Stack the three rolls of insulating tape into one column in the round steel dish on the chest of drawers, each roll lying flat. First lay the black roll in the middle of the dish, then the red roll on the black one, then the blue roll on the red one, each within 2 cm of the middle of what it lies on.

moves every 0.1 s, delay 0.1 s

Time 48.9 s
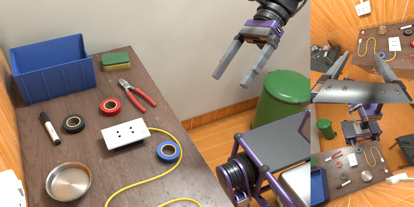C544 R540609377444556439454540579080e618502388

hold
R494502501501501500500
R485505503501502500500
R473509505502503499500
R463512508504505499500
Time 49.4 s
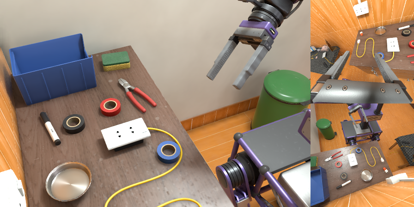C544 R536611379443557441456540580080e616502389

R455515510506508499500
R452517511506509499500
R451518511506509499500
R450519511507510499500
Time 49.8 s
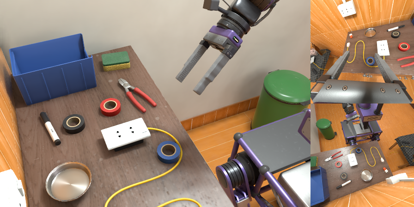C544 R516618384439563452465534588080e605506393

R451520511508511499500
R452521512508511498500
R453522512508511498500
R453523512508511499500
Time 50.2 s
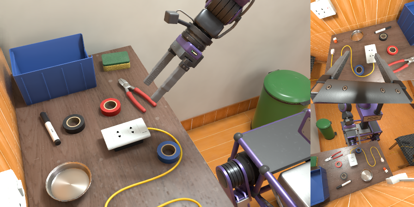C544 R495627389435570469480524595080e591512395

R453524512508511499500e466522491
R454525512508511499500
R455526511508511499500
R456527512508510499500
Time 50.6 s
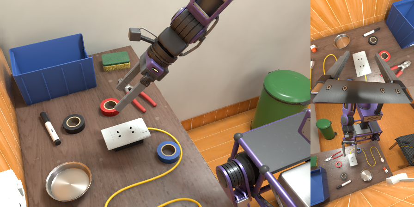C544 R475638395434574487496513599080e576522393

R457528511507509499500
R458530512507509499500
R461530511505507499500
R464529509504505499500
